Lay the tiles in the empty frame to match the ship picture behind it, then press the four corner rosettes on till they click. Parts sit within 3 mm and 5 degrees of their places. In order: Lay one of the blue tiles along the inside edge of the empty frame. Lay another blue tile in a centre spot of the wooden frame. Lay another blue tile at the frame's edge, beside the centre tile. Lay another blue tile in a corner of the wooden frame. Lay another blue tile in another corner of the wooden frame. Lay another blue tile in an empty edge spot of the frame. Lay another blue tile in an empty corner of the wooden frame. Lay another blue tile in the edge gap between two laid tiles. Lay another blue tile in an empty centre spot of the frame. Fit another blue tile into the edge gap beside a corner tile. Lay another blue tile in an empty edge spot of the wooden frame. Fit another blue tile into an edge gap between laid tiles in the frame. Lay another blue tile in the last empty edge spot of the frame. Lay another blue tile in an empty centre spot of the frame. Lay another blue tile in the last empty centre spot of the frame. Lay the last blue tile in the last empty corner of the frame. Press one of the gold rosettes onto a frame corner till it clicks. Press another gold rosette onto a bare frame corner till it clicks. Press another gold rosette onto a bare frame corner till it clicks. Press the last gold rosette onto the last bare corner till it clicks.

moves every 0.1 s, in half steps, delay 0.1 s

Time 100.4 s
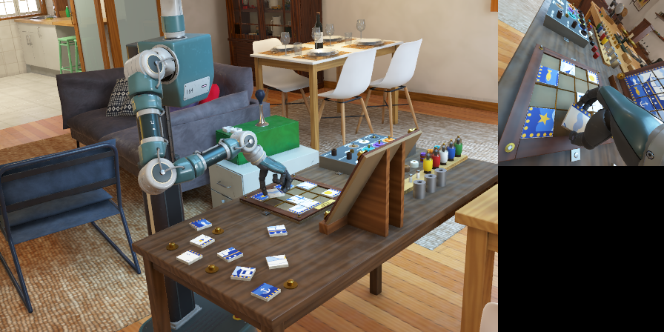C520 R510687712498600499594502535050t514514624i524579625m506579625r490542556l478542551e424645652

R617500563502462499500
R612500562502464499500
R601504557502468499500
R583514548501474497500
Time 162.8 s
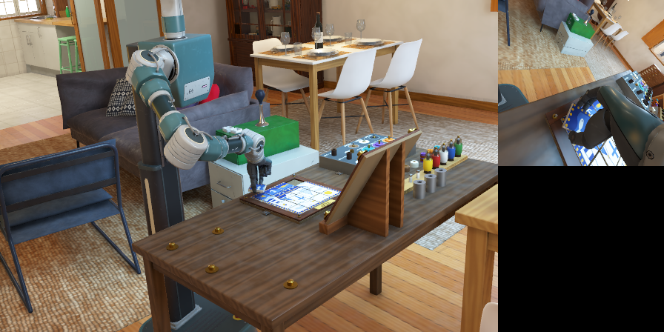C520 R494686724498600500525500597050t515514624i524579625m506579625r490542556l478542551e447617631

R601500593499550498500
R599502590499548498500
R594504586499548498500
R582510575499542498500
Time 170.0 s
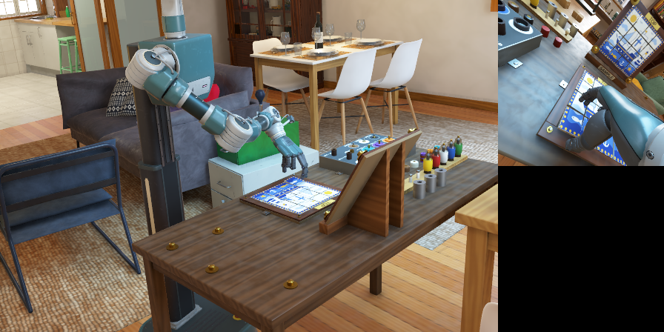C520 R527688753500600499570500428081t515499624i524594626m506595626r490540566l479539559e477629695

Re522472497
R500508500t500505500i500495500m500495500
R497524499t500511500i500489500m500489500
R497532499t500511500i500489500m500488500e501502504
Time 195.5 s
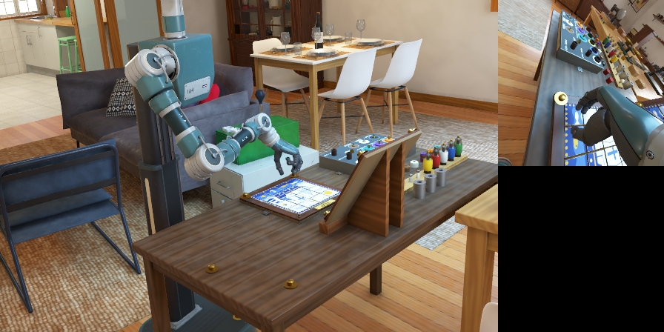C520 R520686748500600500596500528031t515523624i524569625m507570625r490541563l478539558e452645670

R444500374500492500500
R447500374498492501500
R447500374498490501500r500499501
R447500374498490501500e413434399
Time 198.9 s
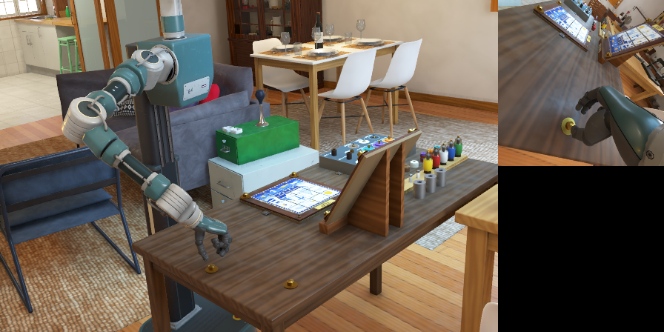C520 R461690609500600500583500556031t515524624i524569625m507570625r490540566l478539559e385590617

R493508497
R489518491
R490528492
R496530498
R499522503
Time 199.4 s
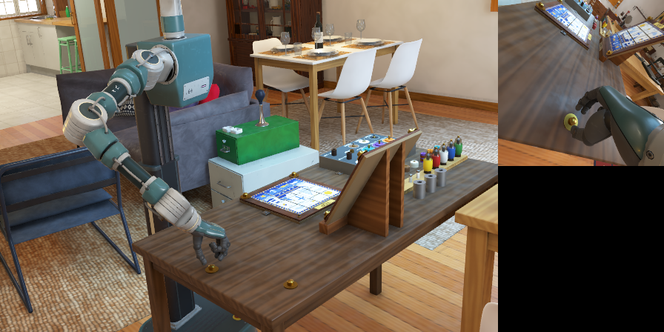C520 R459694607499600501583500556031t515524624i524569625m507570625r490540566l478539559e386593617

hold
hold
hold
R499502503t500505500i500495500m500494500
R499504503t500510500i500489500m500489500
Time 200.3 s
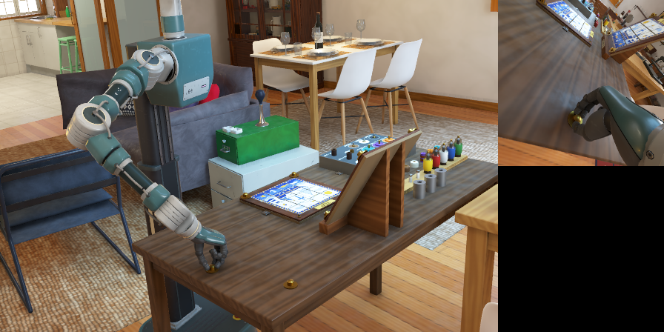C520 R459697607500600500583500556012t515532624i524560626m507560626r490540566l478539559e387594617

Rt501508497i499494498m499495497r500500497l501500498
Rt501514495i499494498m499494497
Ri499495498r500500497l501500497
Rt501514496i499493498m500494498r500500497
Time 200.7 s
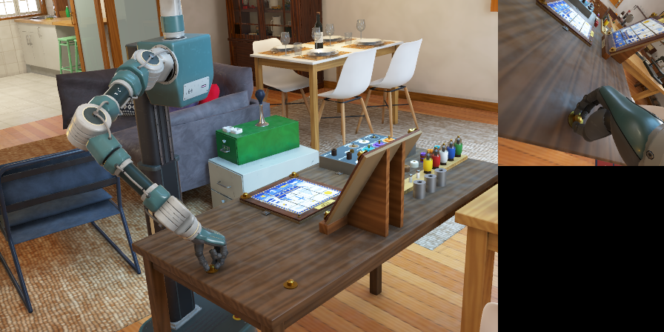C520 R459698607500600500583500556010t515533624i524558625m506558625r490540564l479539558e387594617

Rr500500497l500500498
R501490504r500500497l500500498
R501474504r500500497l500501498
R514458517
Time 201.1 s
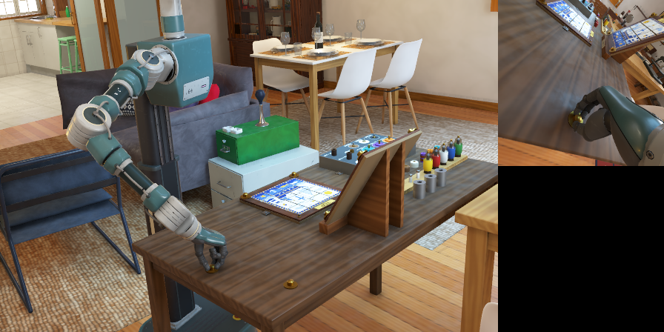C520 R459697607499600500583500556010t515533624i524558625m506558625r490540561l479539555e387594617

R537450540r500501497l500501498
R563460568
R581478585e538504489
R591492595r500501499l500501498e554514488
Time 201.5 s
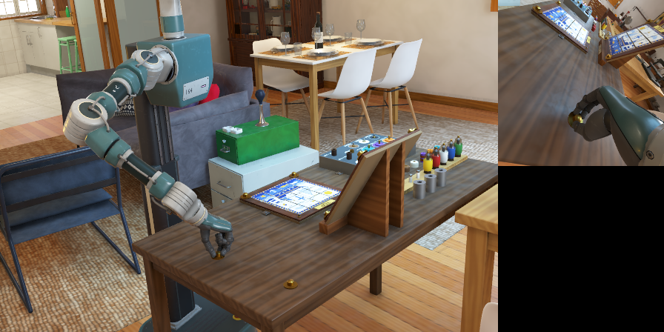C520 R466689614499600500583500556010t515533624i525558625m506558625r490541558l479541553e386591617

R593496599e566514487
R591498600e573516490
R590498598r499501499e584518492
R591498600e589516496
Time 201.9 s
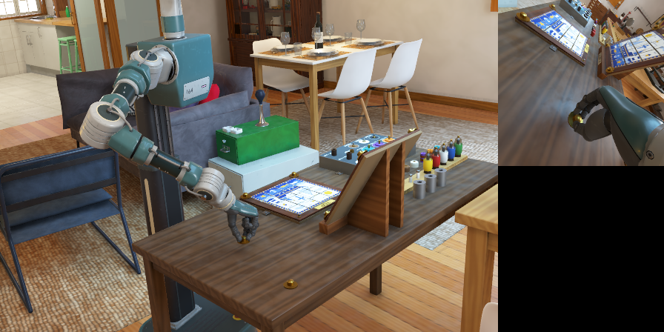C520 R486689635499600500583501556010t515533624i525558625m506558625r490541557l478542551e404594614

R591498600e597516500
R590498601e599520508
R589498599e599524515
R585498594e595526523
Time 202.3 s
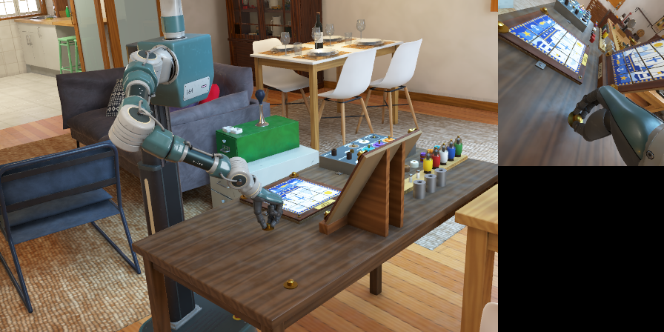C520 R502689652499600500582501557010t515533624i525558625m506558625r490542556l478542551e419597614

R581498588e588528527
R570500578e575528529
R558502565e562524528
R542504549
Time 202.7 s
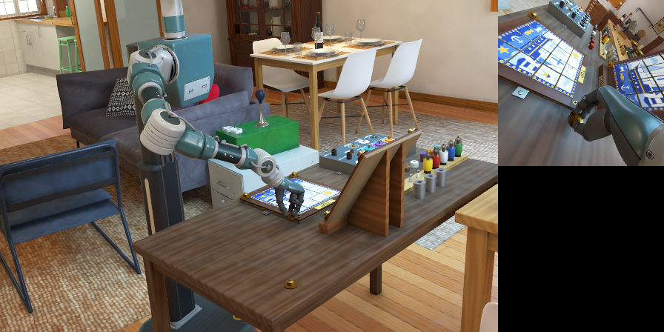C520 R520689671499600500583501556010t515533624i525558625m506558625r490542556l478542551e440603621

R527506533
R513508520
R506504508
hold
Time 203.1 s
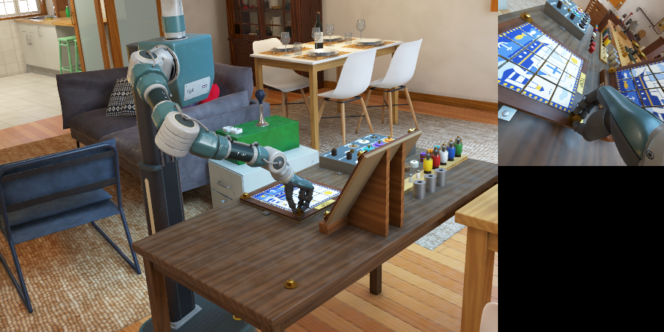C520 R525690676499600500583501556010t515533624i525558625m506558625r490542556l478542551e444605623

hold
hold
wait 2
R497500502
Rr500501500
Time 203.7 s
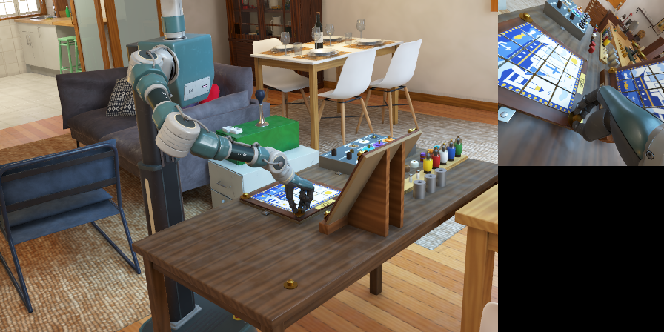C520 R526690676499600500583501556010t515533624i525558625m506558625r490542556l478542551e444606623

hold
Ri498492497
hold
hold
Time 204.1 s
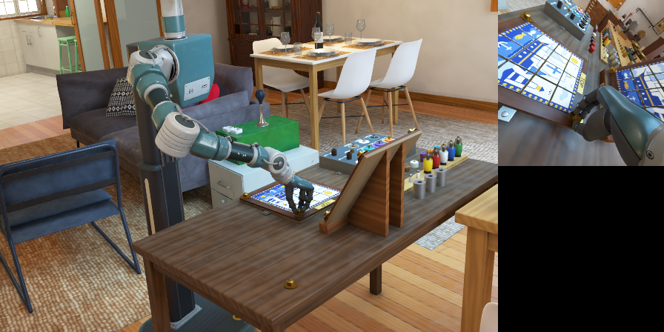C520 R525690676499600500583501556010t515533624i524558625m506558625r490543556l478542551e444606623

R499500503
R501502502
R501504502
R499506503
R498510504
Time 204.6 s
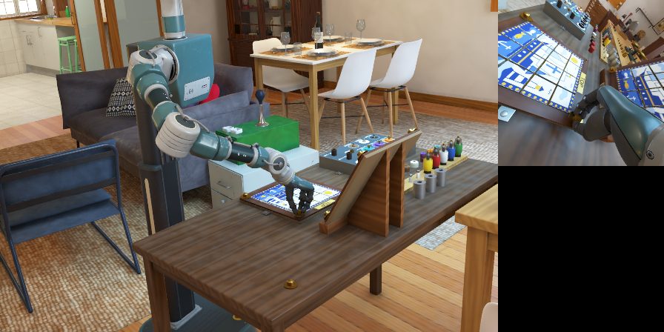C520 R526691676499600500583501556010t515533624i524558625m506558625r490543556l478542551e444606624

R499512503
R499508503
hold
R499502503
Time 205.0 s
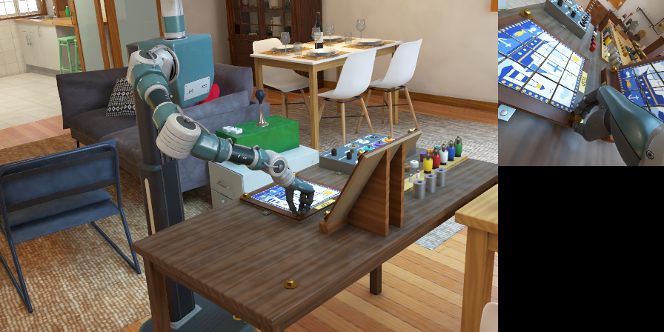C520 R526693676499600500583501556010t515533624i524557625m506558625r490543556l478542551e444607624

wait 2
R499510503t502520492i497490496m500492496
R499518503t502522492i497489496m500491496
R498524501
R498528501t503522492m499490495
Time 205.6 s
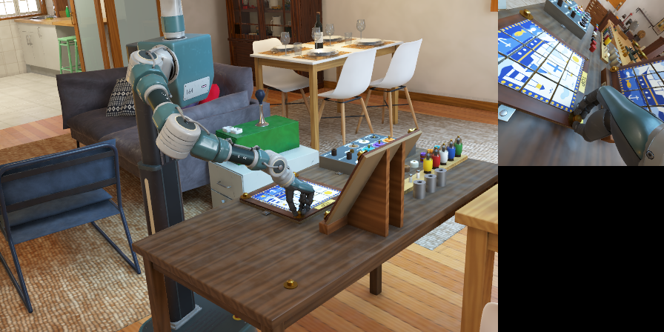C520 R526693676499600500583501556010t515533624i524557625m506557625r490543556l478542551e444607624

R498530501
R497530499m499491496
hold
R497530499
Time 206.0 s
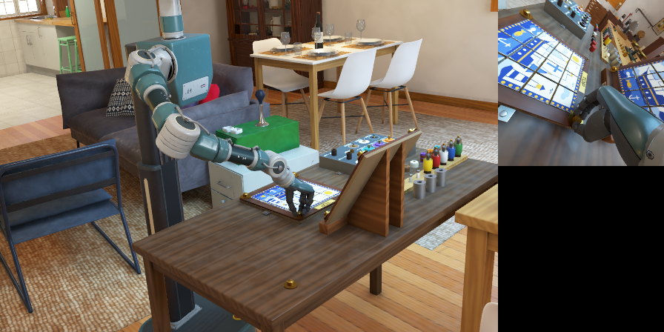C520 R526693676500600500583500556009t515532624i523556625m505555624r490543556l478542551e445607625

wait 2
R497518499
R497506499
R497500499
R498494501
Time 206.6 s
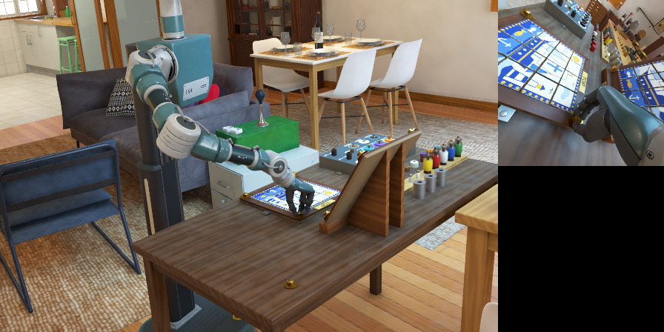C520 R526693676499600500583501556009t515532624i523556625m505556624r490543556l478542551e445607624

R498494501
hold
hold
Rt501511497i499494498m500495498
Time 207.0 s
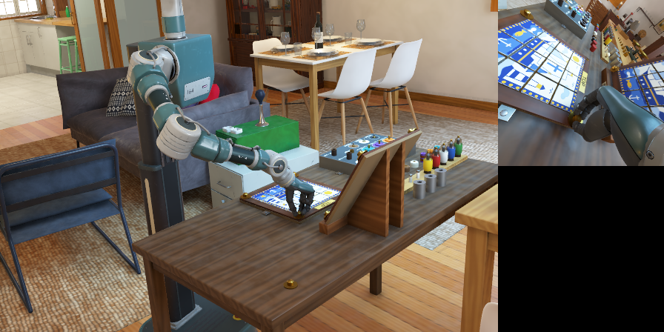C520 R526693676499600500583501556009t515533624i523557625m505556625r490543556l478542551e444607624

R499498503t500499500i500499500m500499500
R499500503i500501500m500501500
Rt500498500i500501500
Ri500502499m500502499
R498498501t500498500i500503500m500502500
R499494503t500493500i500510500m500511500r500500503l500499503
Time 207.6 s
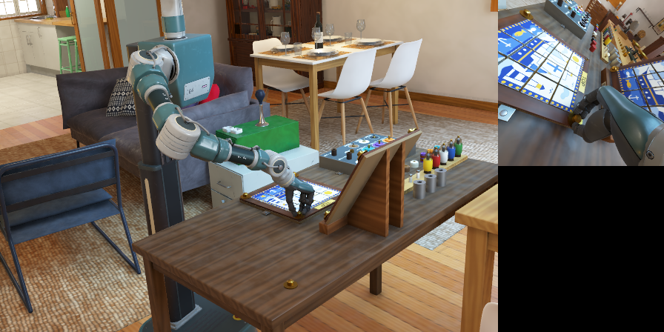C520 R526693676499600500583501556014t515530624i524560625m505559625r490543556l478542551e444607624

R498488501i500511500r500499504
R498474494500502500500i500507500m501508500r500497505l501498506
R496462476500506500500r500498505
R490466439500514500500r500500504l500500503e469468475
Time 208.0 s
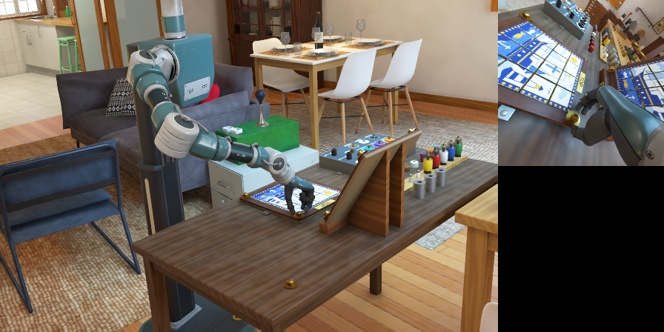C520 R525689675499600500583501555031t515524624i524570625m506569625r490541561l478540555e443606623

R485480402500520500500r500501503l500500502e455468472
R482492377500526500500r500500502l500500502e449474474
R482498373500528500500t500501500r500500502l501499502e448482480
R483500371500528500500e453486484
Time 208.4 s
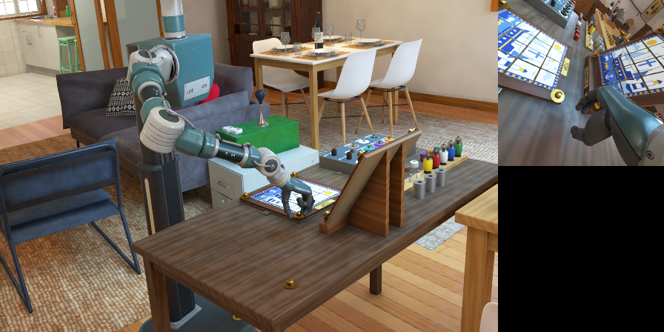C520 R523686655499600500590501543031t515523624i524570625m506569625r490541565l478539558e435600618

R483498371500528500500r500500501e458488487
R482498373498528501500e464492490
R480498371497528499500e467496494
R480500371497528499500e478500496
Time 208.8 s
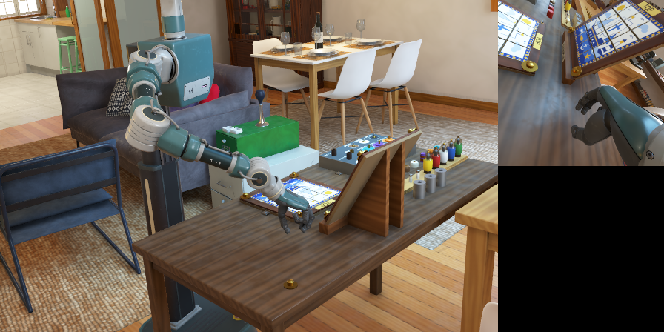C520 R519686629499600500597501524031t515524624i524570625m506569625r490541566l479539559e426597615

R480498371499528498500
R482498373500528500500
R481500375500528500500
R484504383498526501500
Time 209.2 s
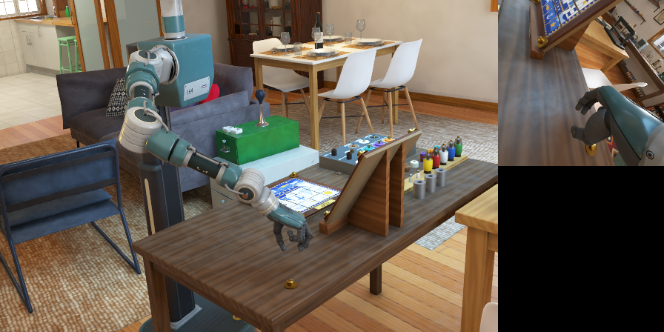C520 R516686602499600501600501505031t515524624i524570625m506569625r490541566l479539559e421598615

R485510399498522501500
R490518427498516501500
R491524455500510500500
R496518483
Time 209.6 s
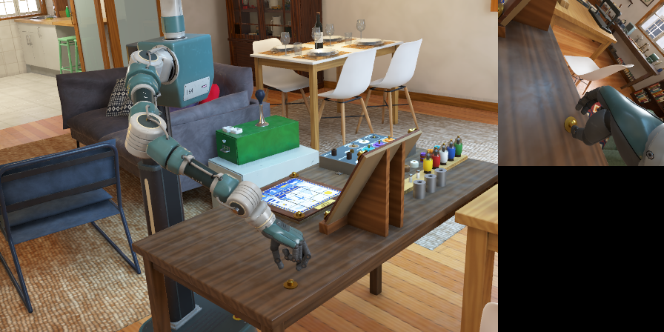C520 R513688583499600501600501491031t515524624i524570625m506569625r490541566l479539559e424602616

R498506497497502499500
hold
hold
hold
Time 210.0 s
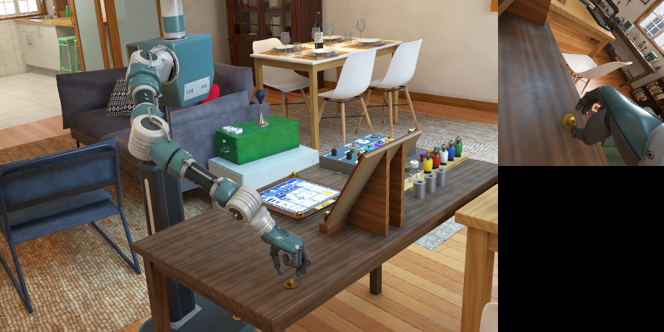C520 R513690581499600500599501490031t515524624i524570625m506569625r490541566l479539559e425604617

hold
hold
R501496504
hold
R501496504
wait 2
R501522504t500505500i500494500m500494500
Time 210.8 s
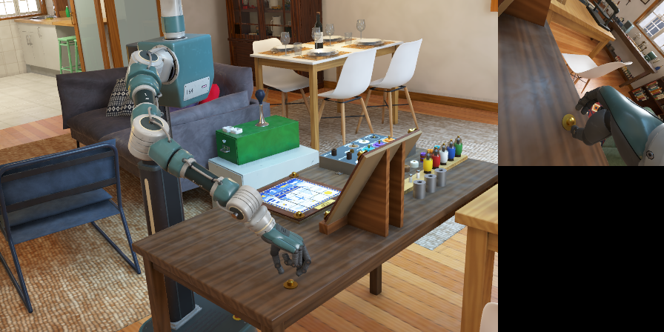C520 R513690581499600500599501490031t515524624i524570625m506569625r490541566l479539559e425604617

R501542504t500511500i500489500m500489500e527530518
R499546506t500511500i500489500m500489500e527530518
R499526503t500504499i499498499m500498499
R498510504t500499500i500498500m500498500
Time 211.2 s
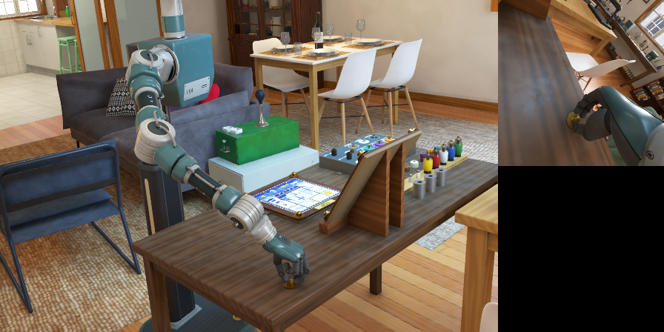C520 R514697581499600500599501490011t515533624i524560626m506559625r490541566l479539559e429608620

R496504505500500500500t500503499i499497499m500498499
Rt501509498i499494499m500494499r500500498l500501498
Rt501511497i499494498r500500497l501500497
Rt501512497
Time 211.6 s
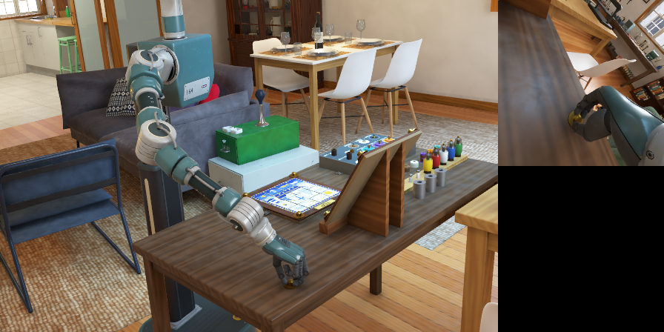C520 R513698582499600500600501490012t515532624i523559625m507559625r490541565l479539558e429609620

Rm499495498r500500497l501500497
Rr500500497
R501488504t501513496i499494498m499494497l500500498
R501468504t501514495i499493498r500500497l500500498
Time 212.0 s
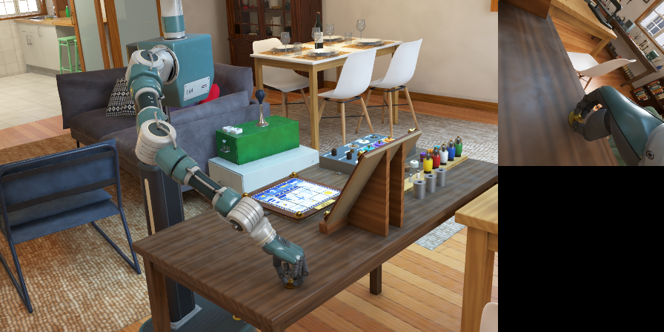C520 R513698582499600500599501490011t515533624i524559625m506559625r490540561l479539555e429609620

R503446522500498500500m500493497l500500498
R505432554500494500500r500501497l500501498
R508442594500488500500i498492498l500501498
R509466621500484500500e477456484
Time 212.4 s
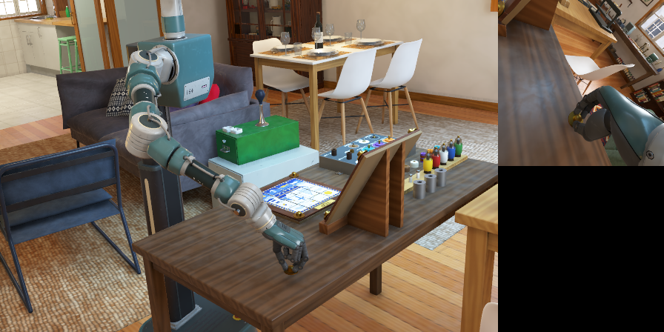C520 R514688588499600500600501492010t515534624i524559625m506559625r490541558l479540553e424602616

R510488640500482500500r500501498l500501499e493470490
R512496646502482499500e504480495
R512498646502482499500
R512498644500482500500r499501499l500501499
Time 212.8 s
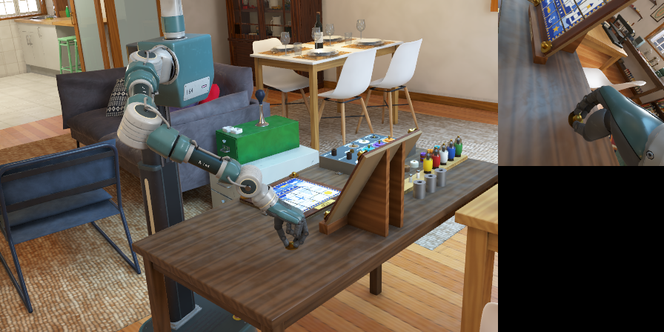C520 R516685614500600500600500505010t515534624i524558626m506558625r490542556l478541551e421595614

R517498643500482500500
R526500642500482500500
R532502640501482502500
R542500638501482502500e563528522
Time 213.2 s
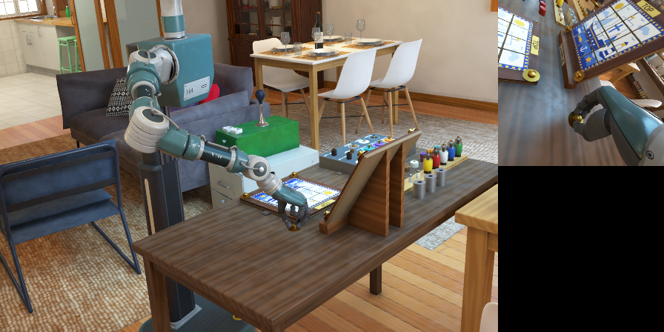C520 R520685642500600499599501517010t515534624i524558626m506558625r490543556l478542550e425598615

R550498635502482499500e575526529
R557498631500482500500
R563498626500482500500
R572500621500480500500
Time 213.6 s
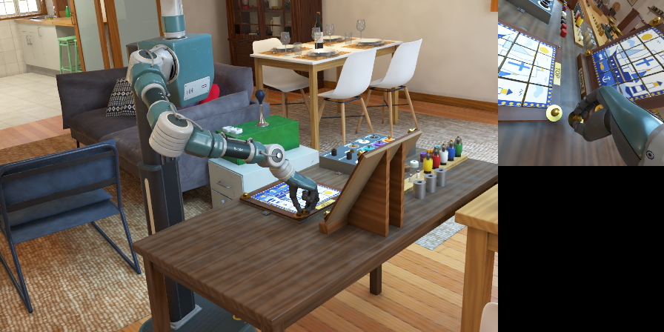C520 R530685669499600500596501529010t515534624i524558626m506558625r490543556l478542550e440604621

R577500617502480499500
R583498613499482498500e604508572
R588498612499484498500e604502582
R591498610499482498500
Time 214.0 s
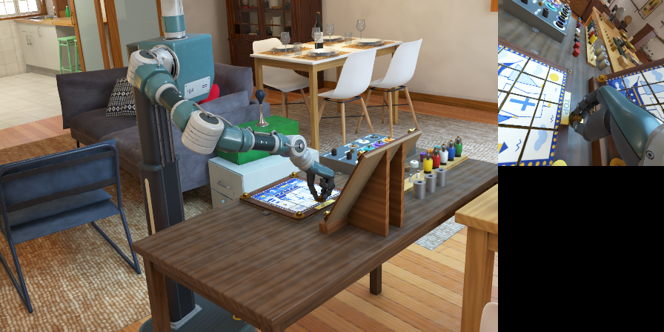C520 R546686691499600500591501542010t515534624i524558626m506558625r490543556l478542550e459608634

R588498605500482500500
R583500598500484500500
R574502588501486497500e557524609
R562506574501488497500e537536605
